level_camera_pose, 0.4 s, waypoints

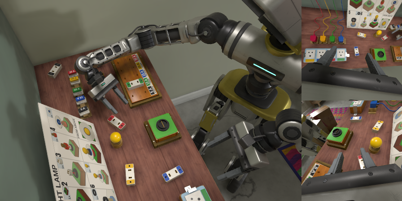R -121 857 541, 64 56 -53, -64 1 -77, 49. L 180 672 251, -65 75 -11, -16 0 99, 83. Base. Camera 966, 0 83 55, 100 0 0
R470714385564556447436501423049 L545668313435575489484500599083 B500500500

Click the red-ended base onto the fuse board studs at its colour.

R462726382563562453441500420046
